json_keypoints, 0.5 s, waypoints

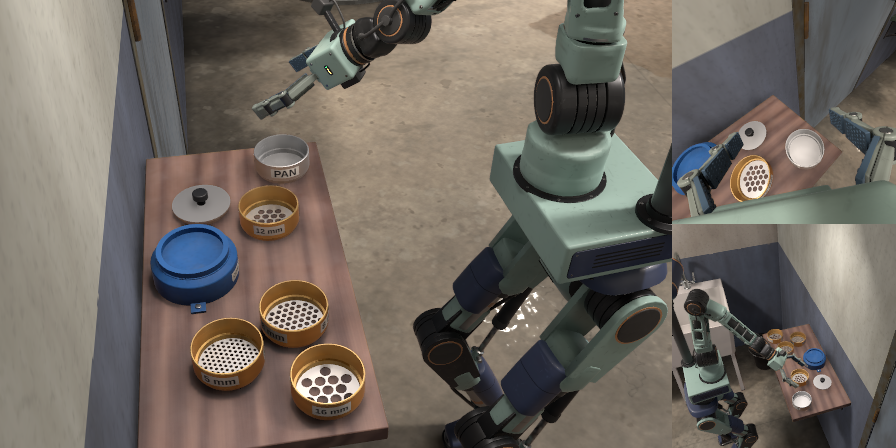R 449 -259 1052, 62 -50 -61, -59 -81 6, 137. Camera 628 863 1748, -18 -72 -67, -97 25 0
{"arm": {"points": [374.8, -199.2, 1125.3, 495.5, -195.7, 1048.0, 402.7, -322.2, 1056.9]}}

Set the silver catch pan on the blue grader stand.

{"arm": {"points": [353.4, -250.6, 1042.2, 468.4, -227.1, 962.0, 396.1, -361.0, 963.6]}}
